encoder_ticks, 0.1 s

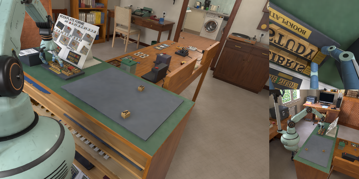R joints 45 46 76 3 50 -46, 413 -448 897, 0 -7 -100, 100 0 0, 94, tips 0 -111 126, 23 13 148, -23 13 147. Torso joints 276. Base. Camera -586 164 1412, 43 -74 -51, -81 -57 14
2559,2569,2909,2085,2620,1519,94,0,-111,126,23,13,148,-23,13,147,276,0,0,2048

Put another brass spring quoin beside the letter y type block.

2572,2596,2860,2123,2676,1484,78,0,-111,126,16,11,146,-14,13,145,276,0,0,2048
